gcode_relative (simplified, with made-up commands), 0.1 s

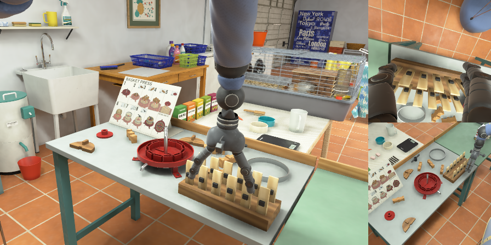R 435 -732 957, 4 2 -100, 7 100 2, 152, tips 0 -92 177, 15 90 178, -15 90 178. Base. Camera -328 -880 1415, 88 32 -34, 35 -93 4

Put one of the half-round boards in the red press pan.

G91 G1 X3.3 Y-1.9 Z-1.1 A0.2 B-0.3 C-0.7 S152.3
